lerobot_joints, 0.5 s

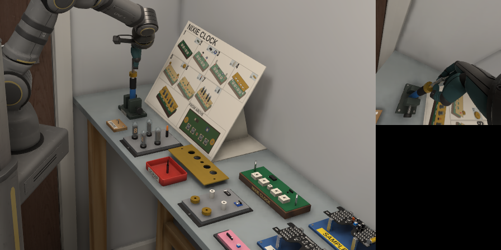R joints 64 21 30 103 35 45 -79, 468 -187 954, 1 7 -100, 94 34 3, 0, tips 15 29 90, 16 46 92, 6 37 56. Torso joints 510. Camera -1170 -741 1659, 87 20 -46, 25 -97 6
{"j1.pos": 64.2, "j2.pos": 20.7, "j3.pos": 29.8, "j4.pos": 102.8, "j5.pos": 34.9, "j6.pos": 44.8, "j7.pos": -78.7, "grip.pos": 0, "thumb_x.pos": 14.6, "thumb_y.pos": 29.4, "thumb_z.pos": 90.4, "index_x.pos": 15.6, "index_y.pos": 45.8, "index_z.pos": 91.7, "middle_x.pos": 5.8, "middle_y.pos": 36.7, "middle_z.pos": 55.9, "t1.pos": 509.9}

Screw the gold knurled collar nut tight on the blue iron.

{"j1.pos": 64.2, "j2.pos": 20.8, "j3.pos": 29.9, "j4.pos": 102.9, "j5.pos": 35.0, "j6.pos": 44.8, "j7.pos": -78.8, "grip.pos": 100, "thumb_x.pos": 14.3, "thumb_y.pos": -7.6, "thumb_z.pos": 104.0, "index_x.pos": 18.3, "index_y.pos": 88.2, "index_z.pos": 104.8, "middle_x.pos": 3.8, "middle_y.pos": 84.8, "middle_z.pos": 106.2, "t1.pos": 509.8}
